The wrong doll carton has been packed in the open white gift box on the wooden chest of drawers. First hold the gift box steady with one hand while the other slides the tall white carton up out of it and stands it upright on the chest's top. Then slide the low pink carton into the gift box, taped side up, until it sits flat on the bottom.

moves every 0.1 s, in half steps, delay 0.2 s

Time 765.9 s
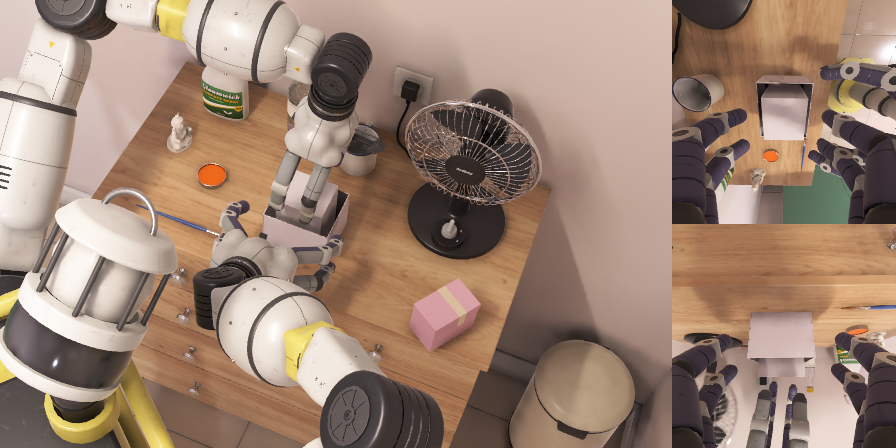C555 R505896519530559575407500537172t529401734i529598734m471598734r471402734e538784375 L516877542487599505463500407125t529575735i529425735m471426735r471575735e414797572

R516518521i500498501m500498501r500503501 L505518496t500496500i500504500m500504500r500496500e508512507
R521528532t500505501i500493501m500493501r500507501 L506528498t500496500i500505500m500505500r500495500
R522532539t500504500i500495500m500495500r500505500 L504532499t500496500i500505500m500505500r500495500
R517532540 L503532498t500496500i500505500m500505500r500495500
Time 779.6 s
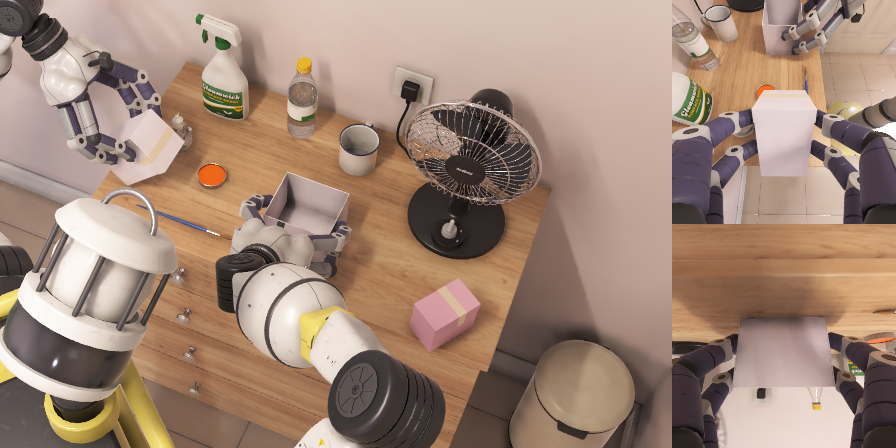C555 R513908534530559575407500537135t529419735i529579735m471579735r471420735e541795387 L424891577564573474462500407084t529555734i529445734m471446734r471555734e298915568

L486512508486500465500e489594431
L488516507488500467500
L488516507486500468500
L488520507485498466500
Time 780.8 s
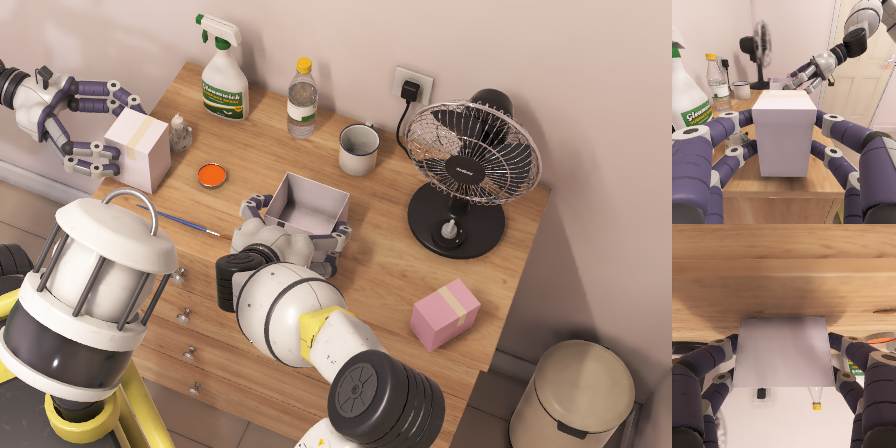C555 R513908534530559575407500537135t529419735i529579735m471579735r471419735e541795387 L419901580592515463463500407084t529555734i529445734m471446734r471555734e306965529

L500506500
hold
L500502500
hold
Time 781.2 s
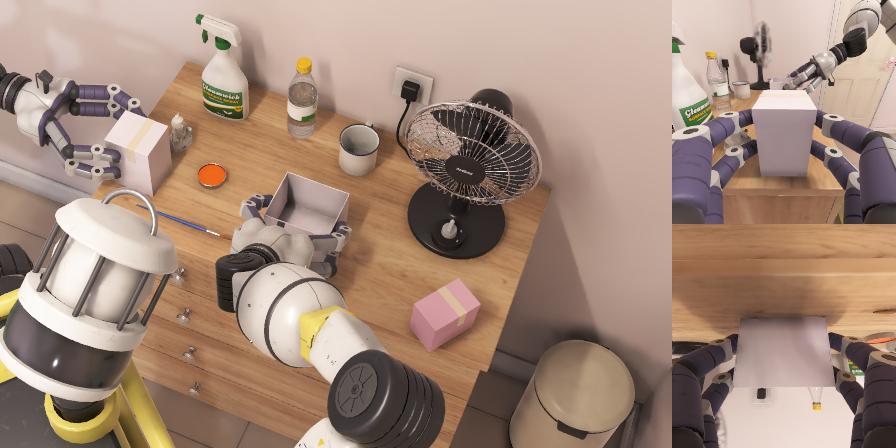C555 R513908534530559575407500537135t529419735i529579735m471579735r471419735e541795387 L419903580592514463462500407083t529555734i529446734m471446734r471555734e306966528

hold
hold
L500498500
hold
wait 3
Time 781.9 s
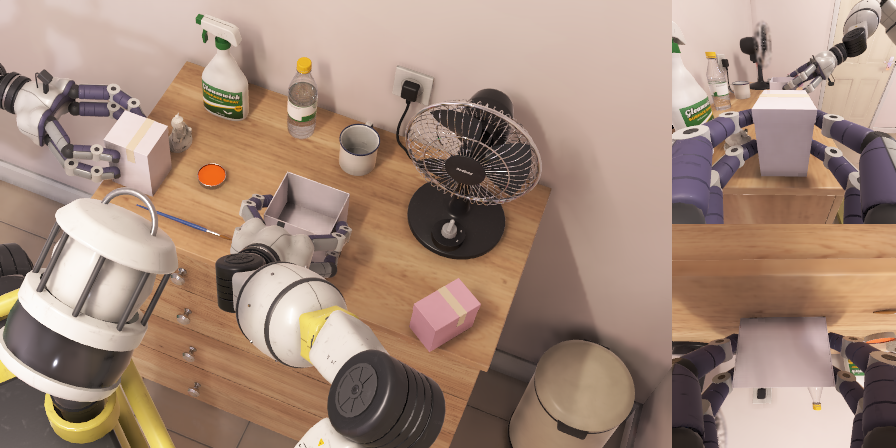C555 R513908534530559575407500537135t529419735i529579735m471579735r471419735e541795387 L419903580592515463462500407083t529555734i529446734m471446734r471555734e306966529

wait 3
Rt500504500i500493500m500493500r500508500 L500500500t500494499i500509499m500508499r500490499
Rt500501500i500498500m500498500r500502500 Lt500498500i500503500m500502500r500497500
Rt500499500i500501500m500501500r500499500 Lt500501500i500499500m500499500r500501500
Rt500497500i500503500m500503500r500497500 Lt500503500i500497500m500497500r500503500
Rt500495500i500506500m500506500r500495500 Lt500505500i500495500m500494500r500505500
Rt500494500i500507500m500507500r500494500 Lt500507500i500493500m500492500r500507500
Rt500497500i500505500m500505500r500496500 Lm500494500r500505500
Ri500502500m500502500r500499500 Lt500503500i500497500
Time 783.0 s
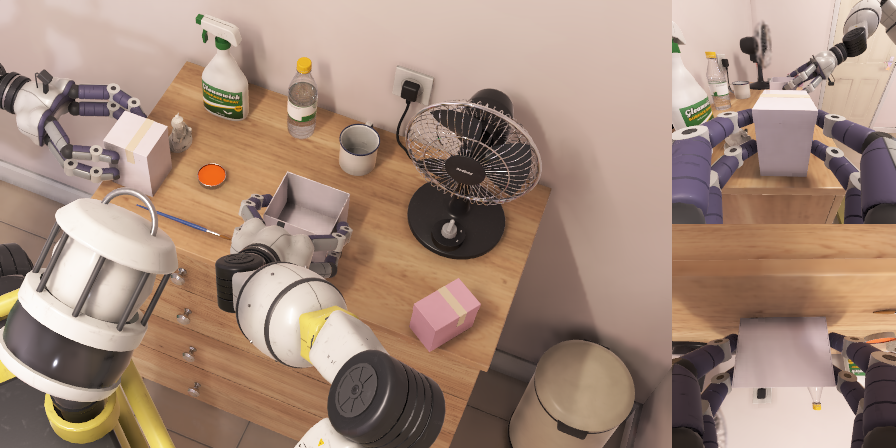C555 R513908534530559575407500537143t529415735i529584735m471584735r471415735e541795387 L419903580592515463462500407092t529559734i529442734m471441734r471559734e306966529

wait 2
Rt500496500i500504500m500504500r500496500 L500498500t500501500i500498500m500498500r500502500
R498494494 L500488500499500498500
R495488486 L500474500
R489480476 L500448500
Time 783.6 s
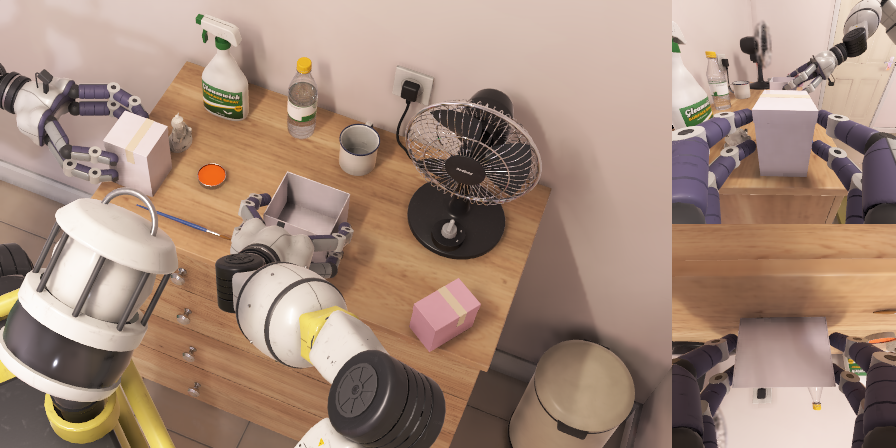C555 R513908534530559575407500537152t529411735i529589735m471589735r471411735e541794387 L419902580592515463462499407101t529564734i529437734m471436734r471564734e306966529

R486472465 L503424500499500498500e495470544
R484464455498500501500 L506408498500500497500e495462551
R483458448496498505500 L512406496499502496500i500500501m500500501r500499500e501460554
R487450440496494511500 L527416490499504496500t500496500i500505500m500505500r500495500e509464556
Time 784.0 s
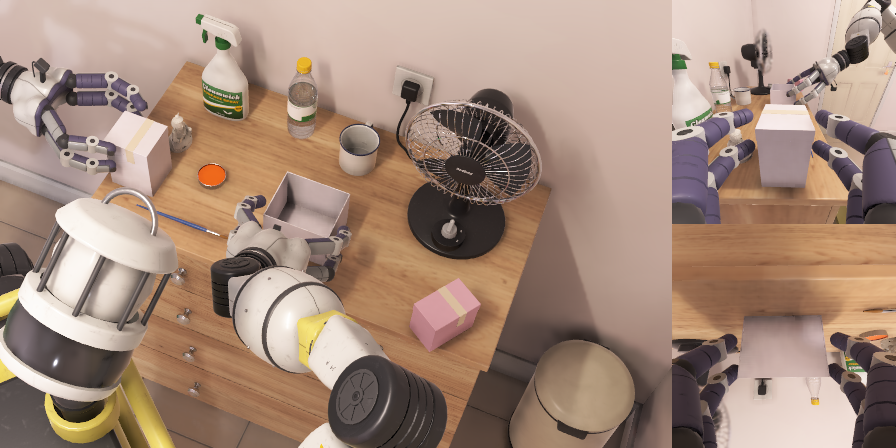C555 R510903528530558575407500537156t529409735i529590735m471590735r471409735e540789381 L420890580592513463462499407103t529564734i529436734m471436734r471565734e305960538

R491444432493490520500 L550432483500508493500i500504500m500505500e516470555
R494438425489486526500 L572450473498512491500t500495500i500507500m500507500r500494500e525478551
R496430421488484531500 L588464471498516491500t500500501i500501500m500501500r500499500e529478553
R497430422490482533500 L593472468498516491500t500495500i500507500m500507500r500493500e533478550
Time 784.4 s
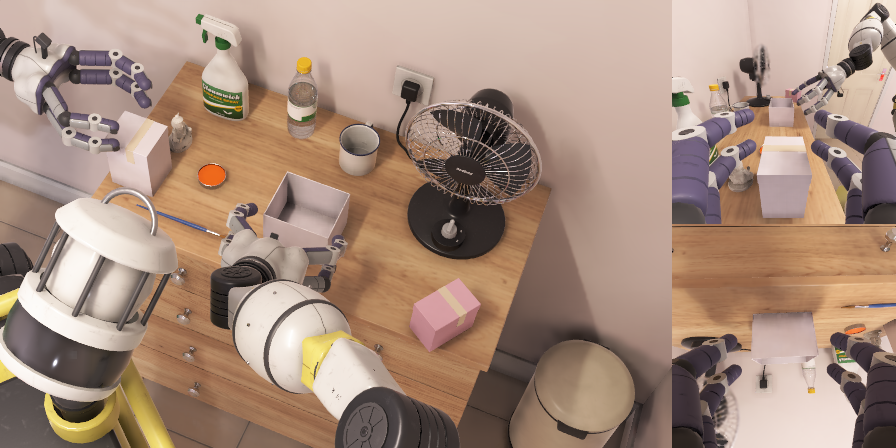C555 R507892514520563575406492533156t529409735i529591735m471591735r471409735e545782359 L427873577590512459458500409096t529561734i529439734m471439734r471561734e308951550

R497432422490482533500 L595472467498514491500t500500501i500499500m500499500r500501500e533476550
R501438417490482533500 L599474466498514491500r500501500e534470552
R506452411488482531500 L598474464500516493500t500502500
R514468405488482531500 L601474465500516493500
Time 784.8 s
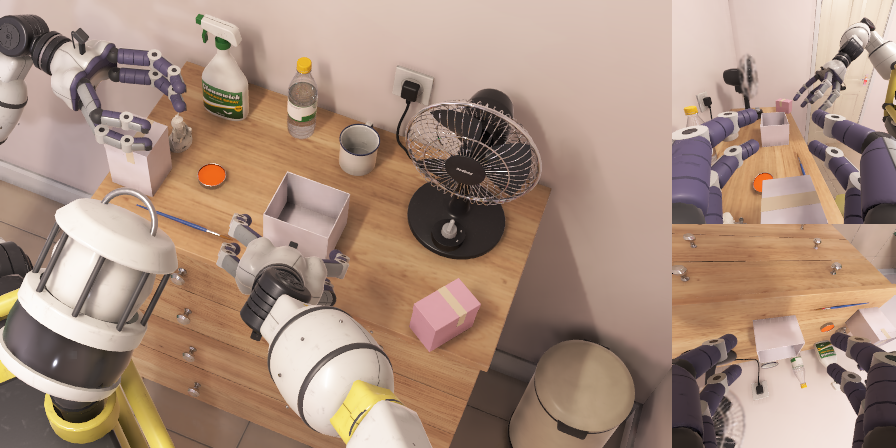C555 R505878497497570571406473523156t529409735i529591735m471591735r471409735e556785332 L447866570585508448447502415090t529558735i529443734m471443734r471557734e314944563

R520484400488482531500 L599474466500514493500
R523492398490484530500e574626402 L598474467498514491500e543446558
R527498395492484529500e554614405 L598474467500512493500e542438556
R523500400490484527500e541604414 L592476469500510493500e542436553
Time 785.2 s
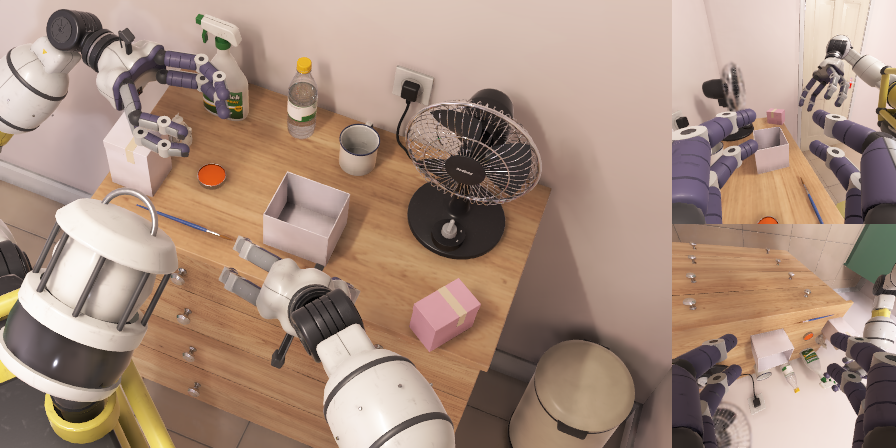C555 R507872476475572564412456516156t529409735i529591735m471591735r471409735e574809310 L467860562577504437436505423093t529560735i529441734m471441734r471559734e324932577

R523500410489486526500e530592430 L582476469499508496500e535434546
R518500424491486522500e520576443 L570482473502504499500e520422540
R517498435493488520500e513560453 L560482473504498502500e508416534
R514500442493490518500 L552484473506496505500
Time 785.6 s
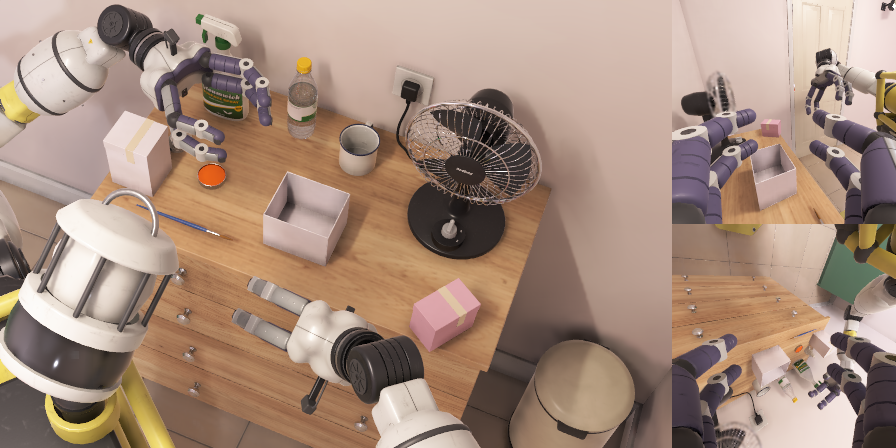C555 R511871455458570558419442511156t529409735i529591735m471591735r471409735e580827292 L486854555571502429429507430093t529560735i529441734m471441734r471559734e332914589

R509500458494492512500 L538488481505494506500
R504502479 L521494492
hold
hold
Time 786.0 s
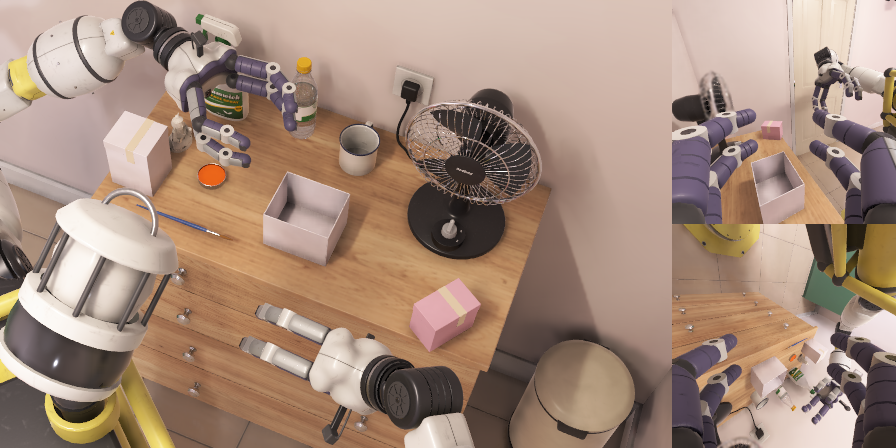C555 R513871444448566553425434508156t529409735i529591735m471591735r471409735e580835285 L495851550571508430429507429093t529560735i529441734m471441734r471559734e333900594

hold
hold
hold
hold
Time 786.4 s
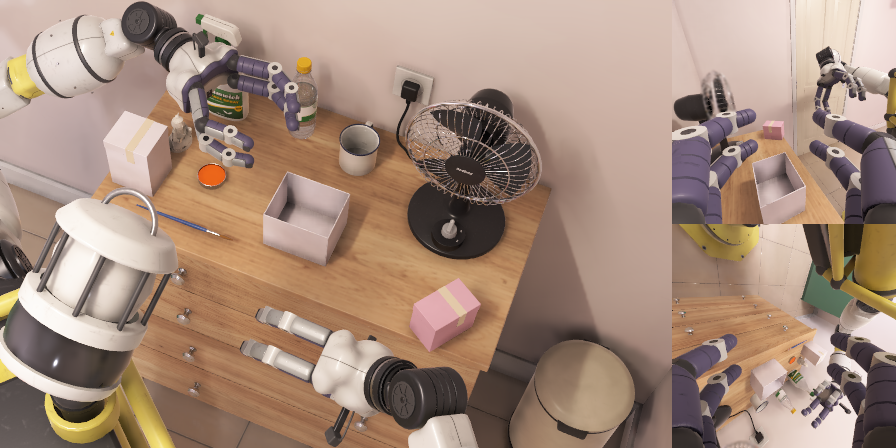C555 R513871444447567552425434508156t529409735i529591735m471591735r471409735e581835286 L496851550572508431430507429093t529560735i529441734m471441734r471559734e333901593

L502502499
hold
hold
hold
R500500497500500503500 L508496494504498502500
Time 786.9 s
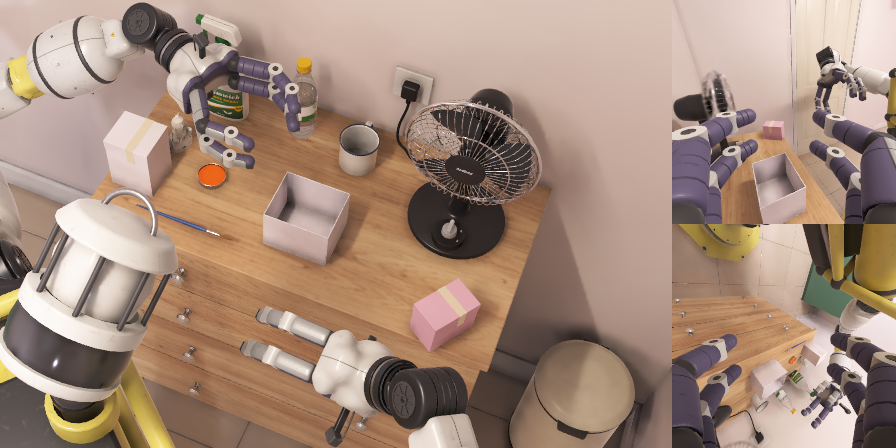C555 R513871444447567552425434508156t529409735i529591735m471591735r471409735e581835286 L496852550572508431430507429093t529560735i529441734m471441734r471559734e333901593

R501500492 L518492487506496505500
R503500488500498503500 L520490483507494510500
R502498489 L518490484507492510500e502454509
R501500492500498503500 L518492487508492507500
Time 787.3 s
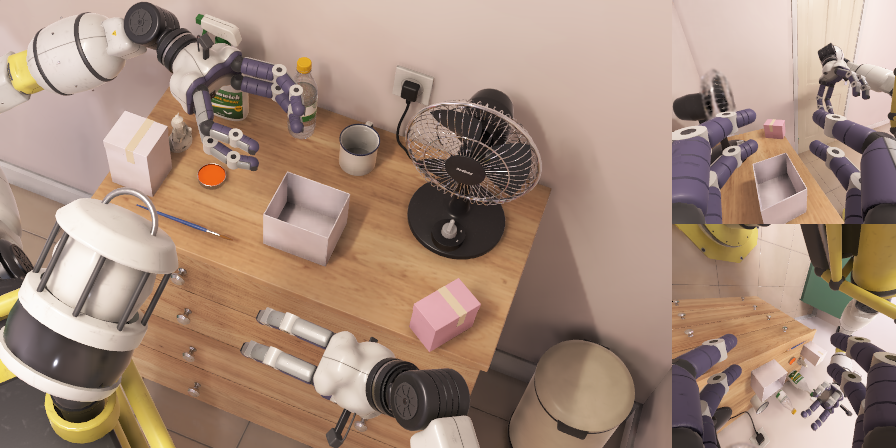C555 R513871442446566552426433508156t529409735i529591735m471591735r471409735e581836285 L499851547573513433432507427093t529560735i529441734m471441734r471559734e333894595

R502500493 L519492486508492507500
L518492484506494508500
L518490484507494510500
L519492486509492508500e528492511
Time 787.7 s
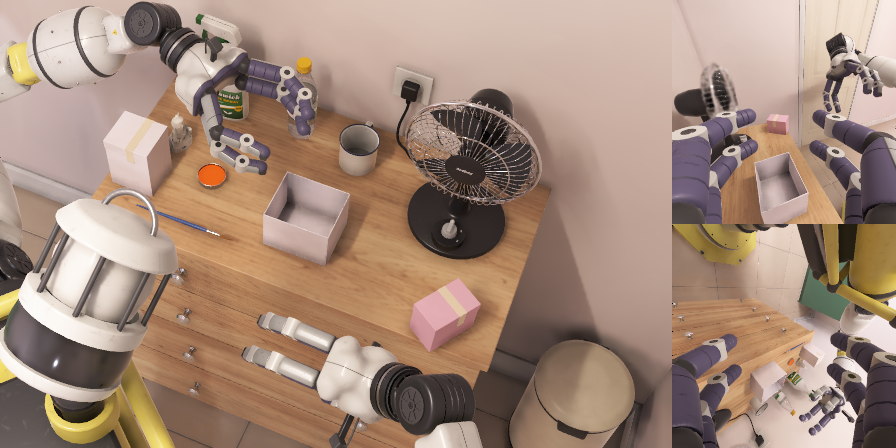C555 R514870441445566551427432507156t529409735i529591735m471591735r471409735e581838284 L503850544575521437435506424093t529560735i529441734m471441734r471559734e336889597

Re499494498 L521492484508492507500e531490512
R500500497 L520492483508492507500
R500500500500500500500 L521492482507492510500
L526490478508492511500
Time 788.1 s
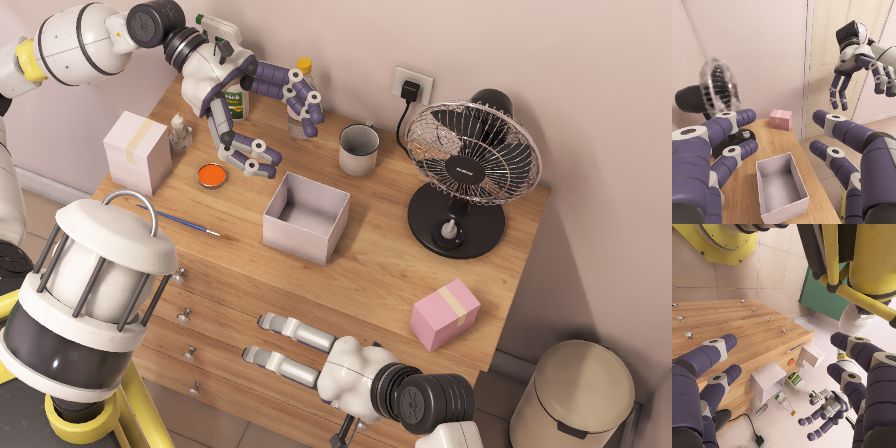C555 R514870441444566551427432507156t529409735i529591735m471591735r471409735e581837283 L507848541577529443439507421093t529560735i529441734m471441734r471559734e344887599

L529488476511490512500
L529488476512490513500
L531486474512490513500
R502500499 L536486471514488515500
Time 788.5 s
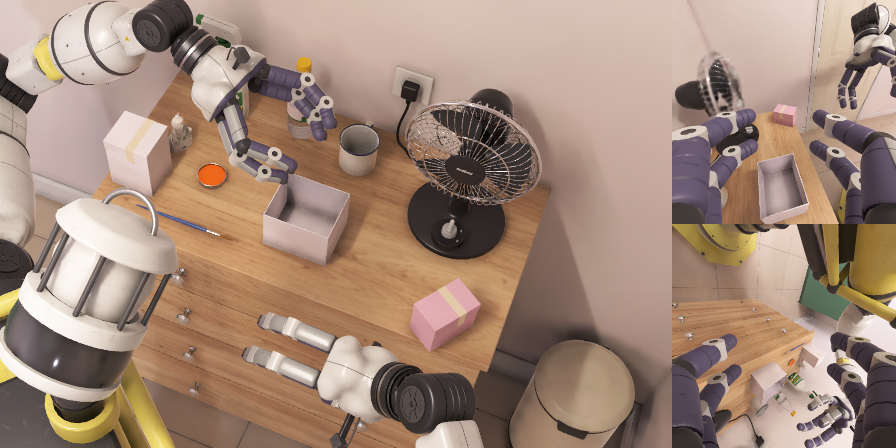C555 R514871441444566551427432507156t529409735i529591735m471591735r471409735e581837284 L513847537577540450444507418093t529560735i529441734m471441734r471559734e359886603

L539486468515488516500
L541482464516486518500
L545482464516484518500
L550482460517482520500
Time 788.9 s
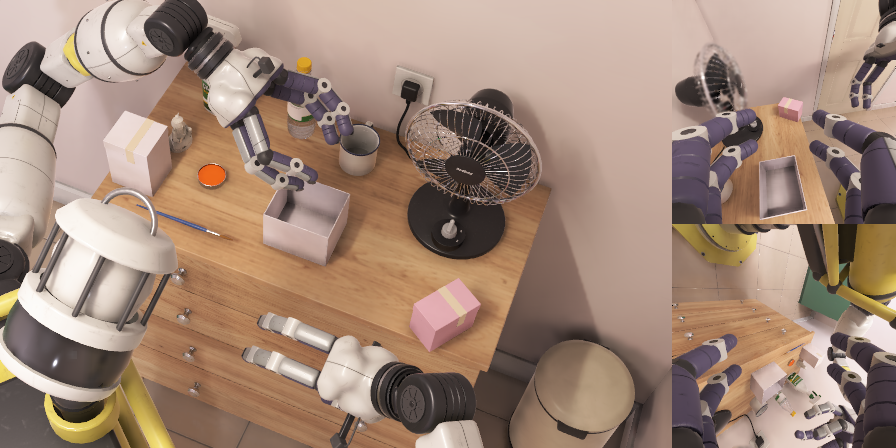C555 R514871440444566551427432508156t529409735i529591735m471591735r471409735e581837284 L521844531575554462450509414093t529560735i529441734m471441734r471559734e382879605

L553488458517482522500
L557498455512478523500
L556512458506476525500
L554524462502474523500
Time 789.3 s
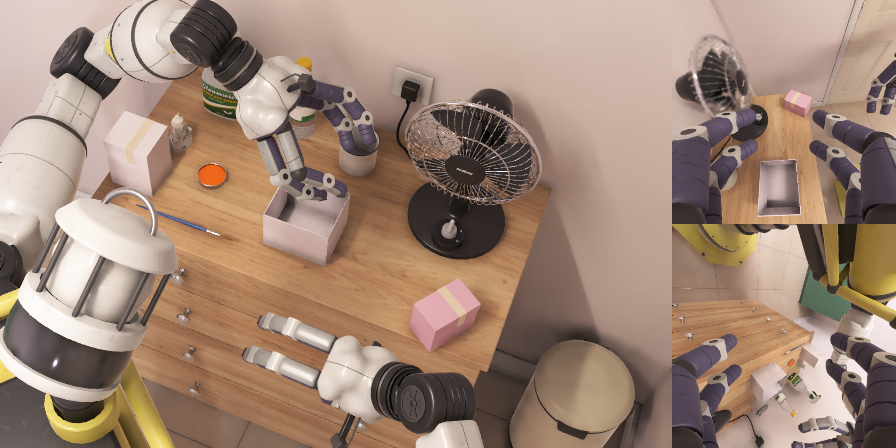C555 R514871441444566550427432507156t529409735i529591735m471591735r471409735e581837284 L533843523569569479461511408093t529560735i529441734m471441734r471559734e410863600

L552532463498472521500
L554536462496472521500
L555538464494472522500
L555538464494472522500
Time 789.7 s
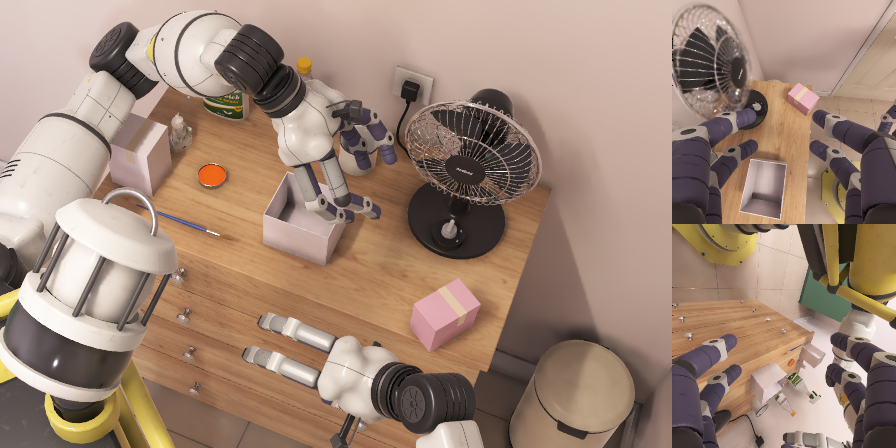C555 R514871440444566550427432507156t529409735i529591735m471591735r471409735e581837284 L544849516559580491479504402093t529560735i529441734m471441734r471559734e430853592

R500500500 L554538465494472522500e571466452
L554538465496472521500e555450454
L554538465496472521500e544436452
L554536465494472519500e551448447
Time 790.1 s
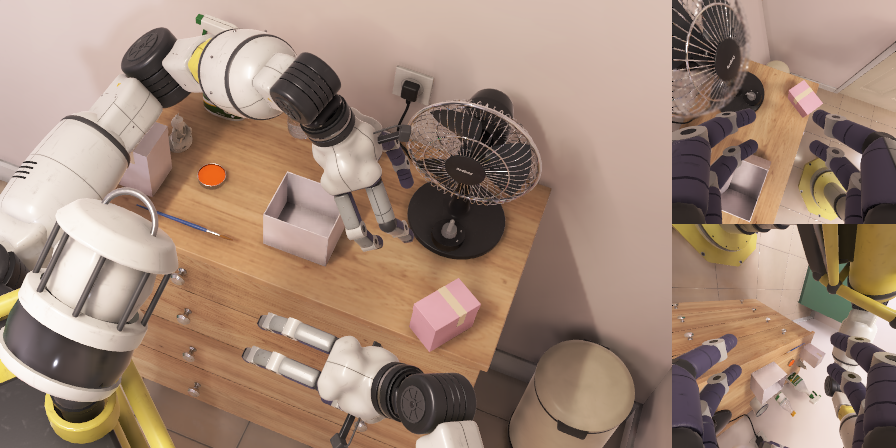C555 R514871441444566551427432507156t529409735i529591735m471591735r471409735e581837284 L555858509544590498501498400093t529560735i529441734m471441734r471559734e446844581

L554536465494472519500e553458443
L555540467493472520500e550458440
L556540465493472520500e555470437
L554538465493474518500e553468433
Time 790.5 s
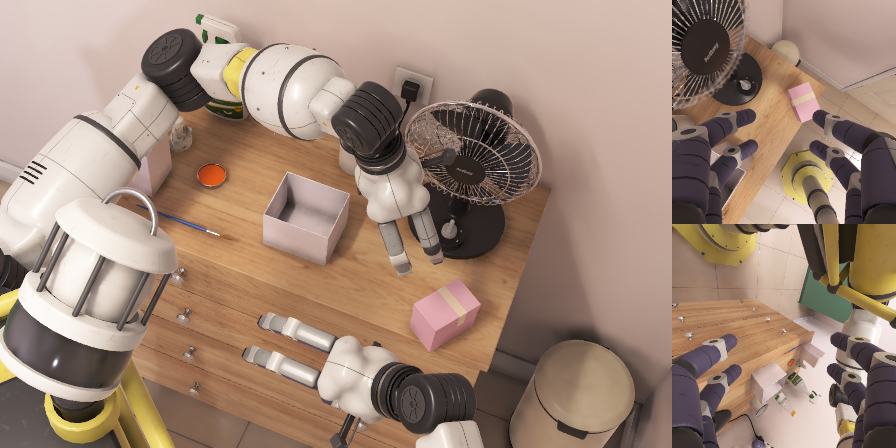C555 R514871441444566550427432507156t529409735i529591735m471591735r471409735e581837284 L566866502528596502524496403093t529560735i529441734m471441734r471559734e459833567

L555538467493474518500e552470429
L553538468494472519500
L553540468496472518500
L547548470496476515500e547498433
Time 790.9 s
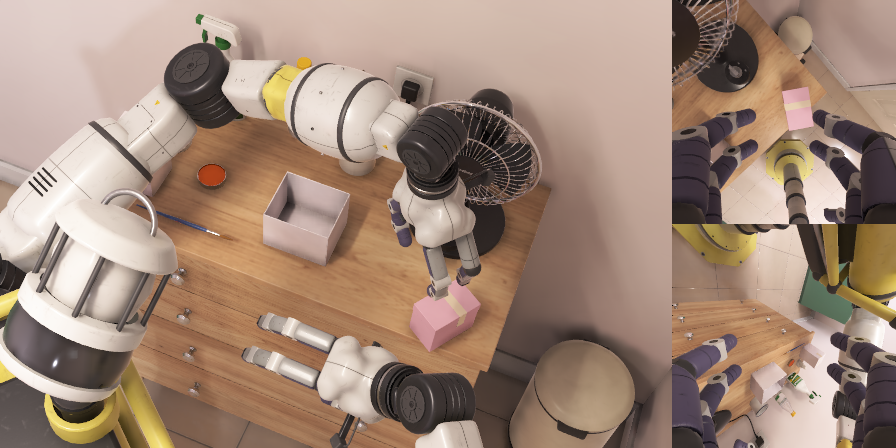C555 R514871441444566551427432508156t529409735i529591735m471591735r471409735e581837284 L578875494508600501547497412093t529560735i529441734m471441734r471559734e472828550

L535552476497482510500e530496453
L524554485498488504500e519510478
L512558493498496501500
L506550498
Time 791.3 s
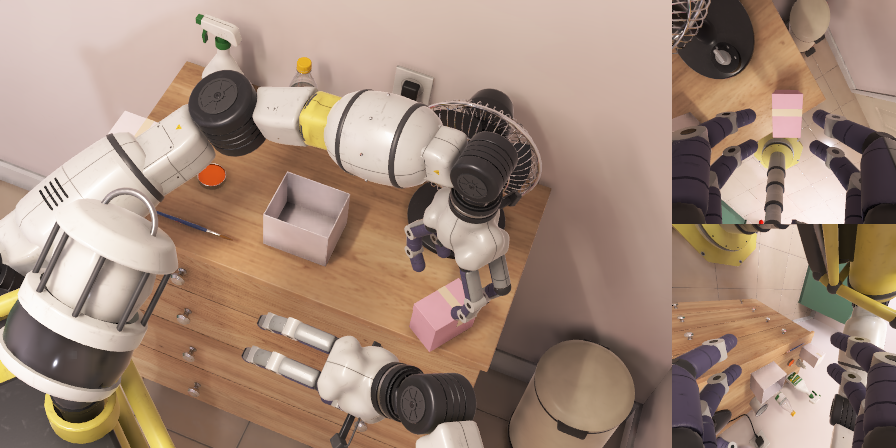C555 R514871440444566551427432507156t529409735i529591735m471591735r471409735e581837284 L584884489499600500557501418093t529560735i529441734m471441734r471559734e481829538

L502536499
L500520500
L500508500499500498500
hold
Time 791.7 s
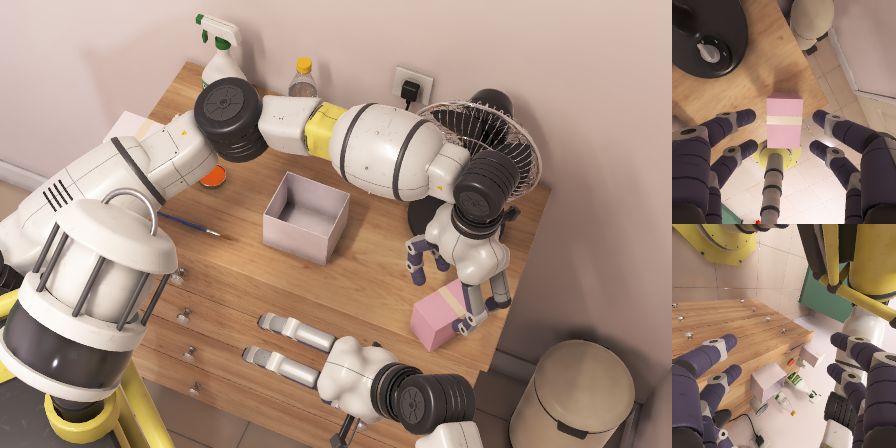C555 R514871441444566551427432507156t529409735i529591735m471591735r471409735e581837284 L584892489500600500557500418093t529560735i529441734m471441734r471559734e481833540

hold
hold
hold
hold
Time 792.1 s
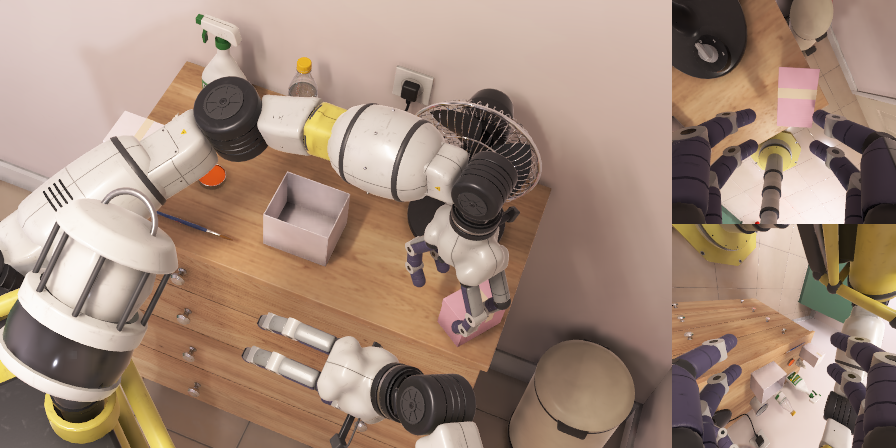C555 R514871441444566551427432507156t529409735i529591735m471591735r471409735e581837283 L584893489500600499557500418093t529560735i529441734m471441734r471559734e481833540

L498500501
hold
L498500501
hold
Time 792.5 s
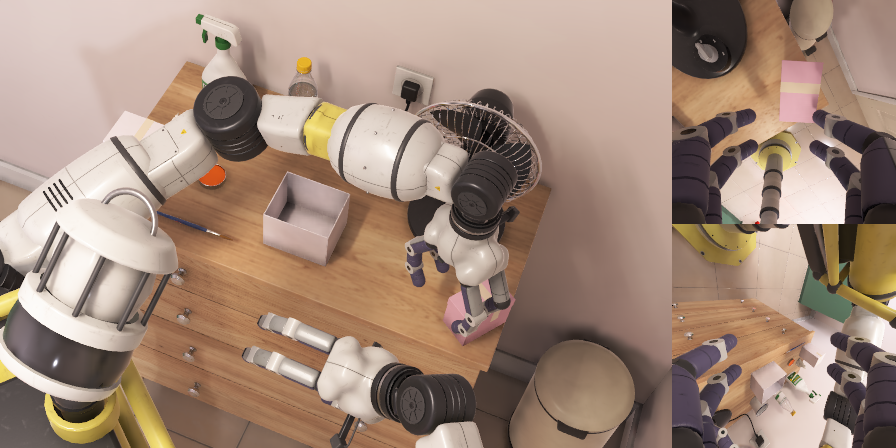C555 R514871441444566551427432507156t529409735i529591735m471591735r471409735e581837284 L584893489500600499557500418093t529560735i529441734m471441734r471559734e481833541

hold
L510500503t500498500i500502500m500502500r500498500
L521502504t500497500i500504500m500504500r500496500
L539506508500502500500t500499500i500501500m500501500r500499500
L552508509502504499500
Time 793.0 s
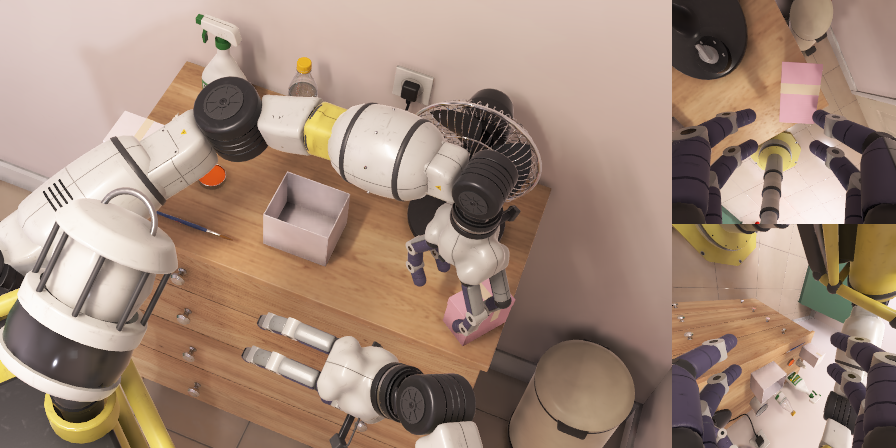C555 R514871441444566551427432507156t529409735i529591735m471591735r471409735e581837284 L586892490500600499557499418091t529558735i529442734m471442734r471558734e482833539

L557508510502504499500i500499500m500499500r500501500
L553510508502504499500t500495500i500505500m500505500r500495500
L542514506t500497500i500504500m500504500r500495500
L528518504505502496500t500496500i500504500m500504500
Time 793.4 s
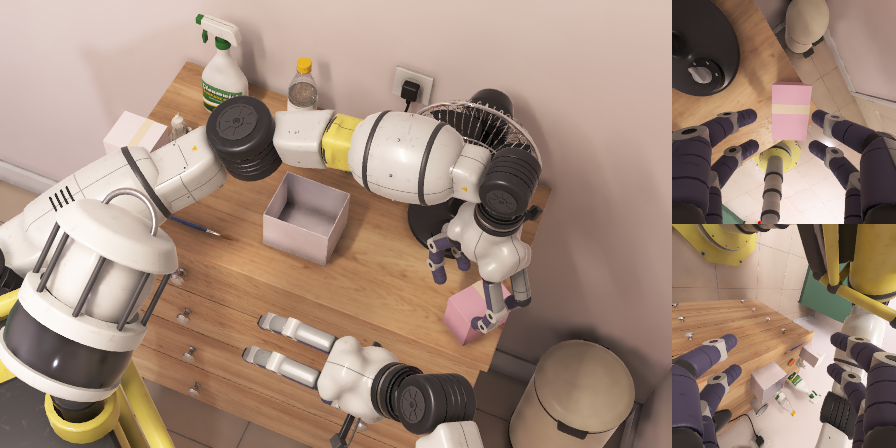C555 R514871441444566551427432508156t529409735i529591735m471591735r471409735e581837284 L597894492498600498555500416089t529558735i529443734m471443734r471557734e489836528

L512522503t500497500i500503500m500503500r500497500
L503522500t500494499i500508499m500507499r500493499
L500518500t500498500i500503500m500502500r500497500
L500512500t500501500i500499500m500499500r500501500
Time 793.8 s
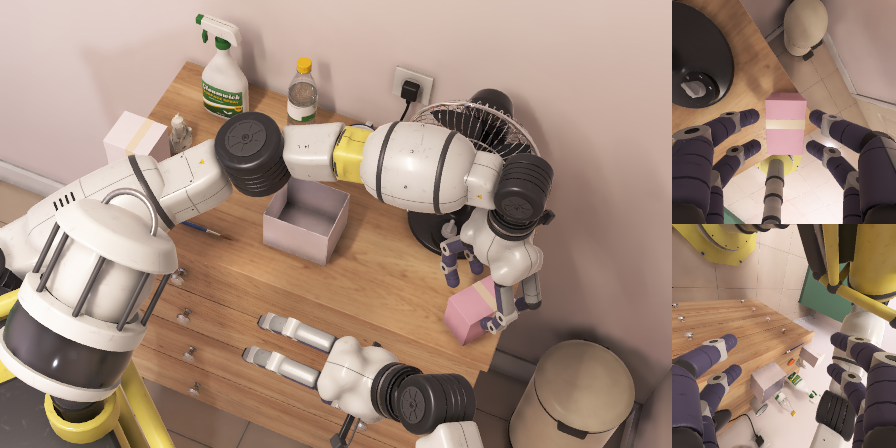C555 R514871440444566551427432507156t529409735i529591735m471591735r471409735e581837284 L601899493499600500554501416078t529552734i529448734m471448734r471552734e491838525

L500506500499500498500
hold
hold
Lt500494500i500506500m500505500r500494500
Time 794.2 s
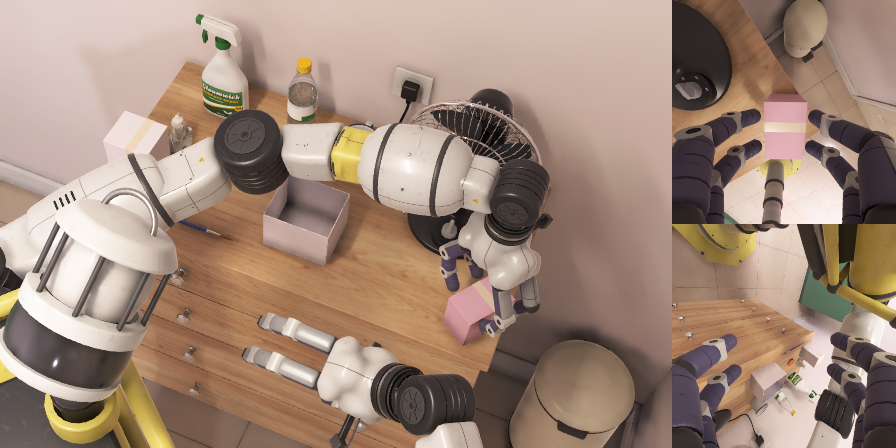C555 R514871441444566551427432507156t529409735i529591735m471591735r471409735e581837283 L601900493500600500554500416079t529553734i529448734m471448734r471552734e490839527

Lt500499500i500501500m500501500r500499500
Lt500496499i500506499m500506499r500494499
Lt500495500i500504500m500504500r500495500
Lt500496500r500496500
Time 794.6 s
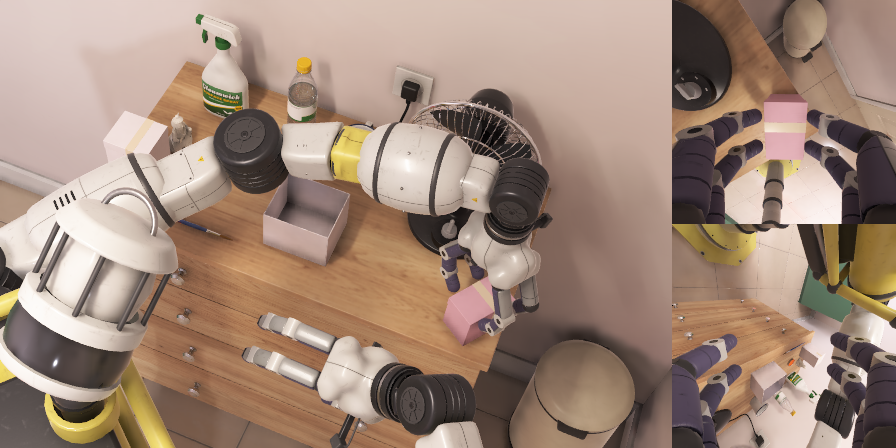C555 R514871441444566551427432507156t529409735i529591735m471591735r471409735e581837284 L601900493500600500554500416074t529550734i529451734m471450734r471549734e490839527

Lt500496501i500503501m500503501r500502501
L500500500t500499500i500501500m500501500r500499500
Lt500496499i500505499m500505499r500494499
Lt500493498i500509498m500509498r500489498
Li500510498m500510498r500489498
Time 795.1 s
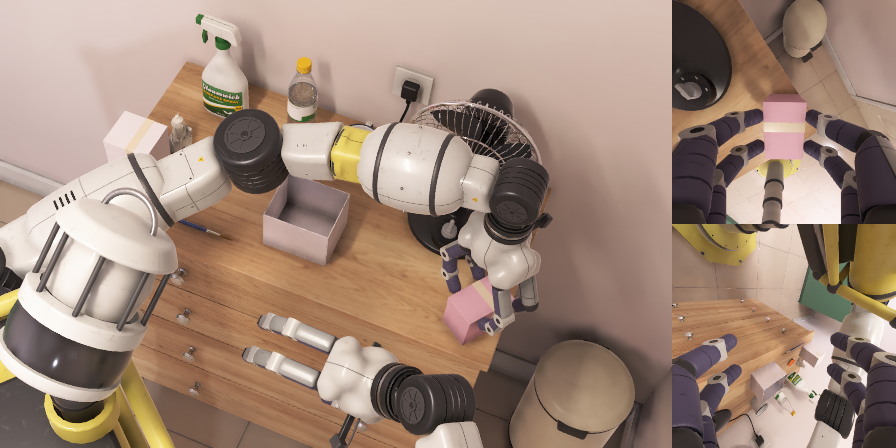C555 R514871441444566551427432507156t529409735i529591735m471591735r471409735e581837284 L601900493500600500554500416065t529546734i529455734m471455734r471545734e490839527

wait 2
L500492500
L498484501
L492470503500498500500
L482460506500496500500
L465450514500494500500
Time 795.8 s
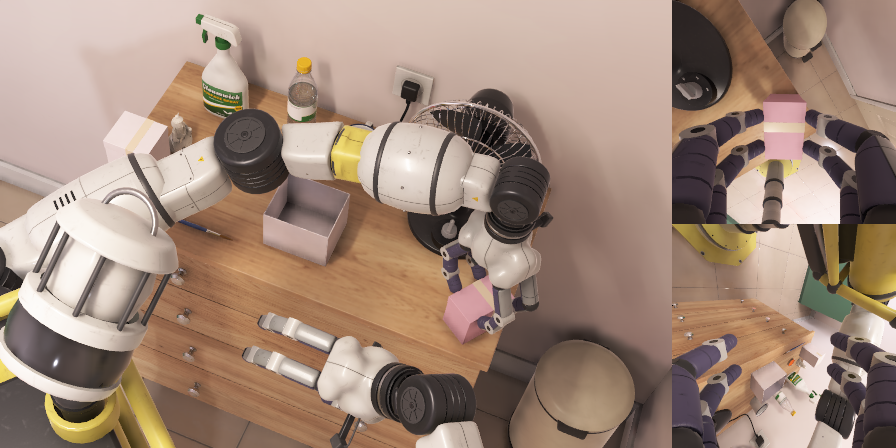C555 R514871441444566551427432507156t529409735i529591735m471591735r471409735e581837284 L601898493500600500554500416065t529546734i529455734m471455734r471545734e490837527

L447446519500490500500
L429446528498486501500
L415448533498484501500
L412452536497484502500
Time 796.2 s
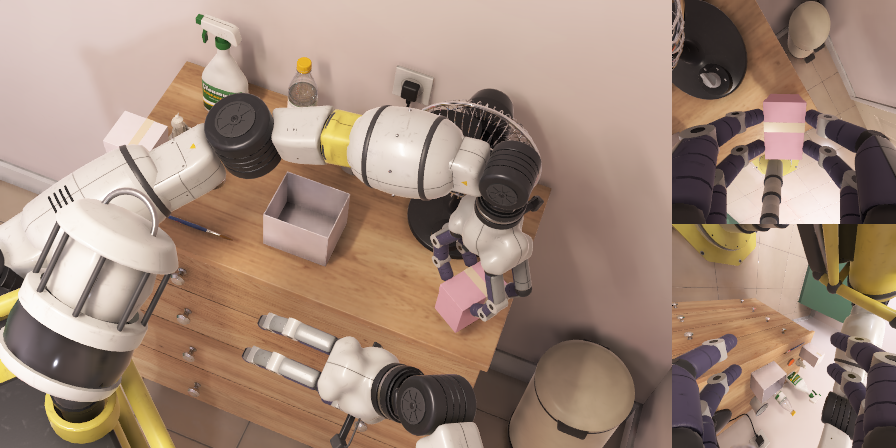C555 R514871441444566551427432507156t529409735i529591735m471591735r471409735e581837283 L592888496501600501559500419065t529546734i529455734m471455734r471545734e482831537

L411452534498484504500e436466565
L411450534496482505500e431448554
L411450534498482507500e427446547
L409452538498482507500
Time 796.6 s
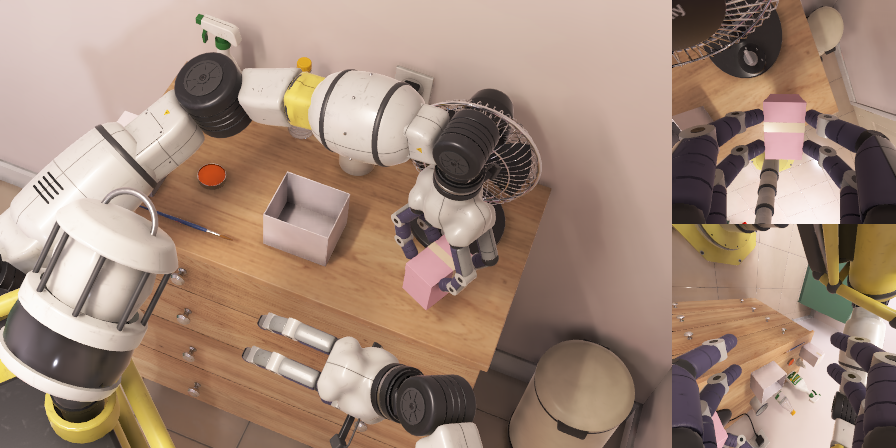C555 R514871441444565551427432507156t529409735i529591735m471591735r471409735e581837283 L573878503503600501569499427065t529546734i529455734m471455734r471545734e467823554

L411460541496484505500
L413470547498484504500e429484553
L416478555499482506500e419466543
L417488559498482507500e417470542
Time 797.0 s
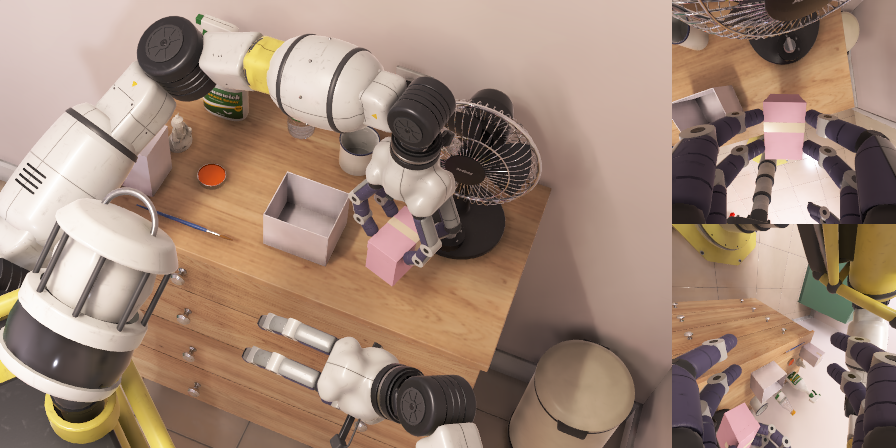C555 R514871441444565551427432507156t529409735i529591735m471591735r471409735e581837283 L554869511502600501577498437065t529546734i529455734m471455734r471545734e450817566

L419494565498482504500e419490548
L421502571498482504500e421504549
L418502571499482506500
L422500566499482506500
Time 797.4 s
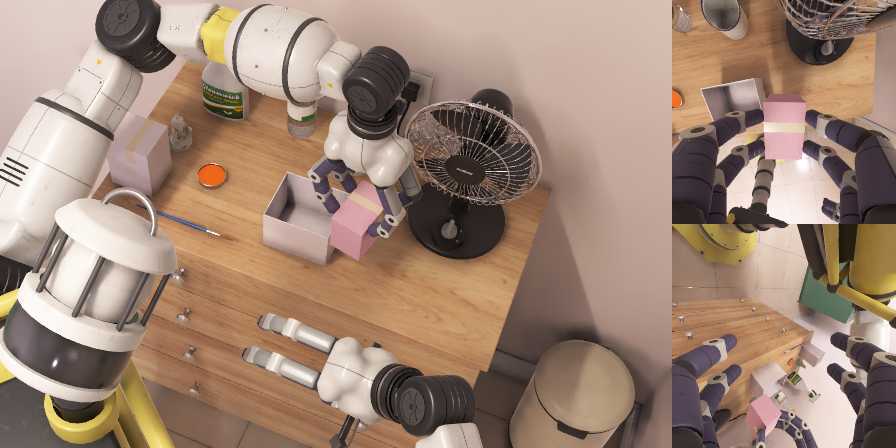C555 R514871441444565551427432507156t529409735i529591735m471591735r471409735e581837283 L537868524502600501585499448065t529546734i529455734m471455734r471545734e431813576

L425502563500484503500
L439506553500486503500
L457508539501490504500
L477508522499494506500
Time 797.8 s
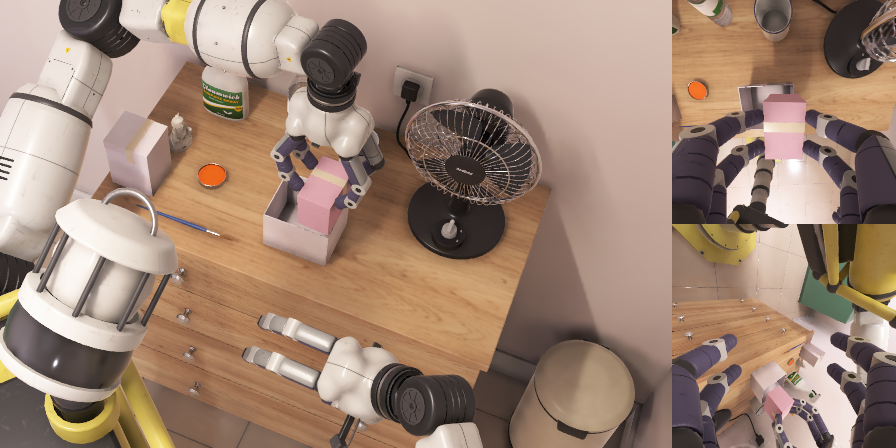C555 R514871441444565551427432507156t529409735i529591735m471591735r471409735e581837283 L520868538502600500591498459065t529546734i529455734m471455734r471545734e414817586

L490506510
L497504502
hold
hold
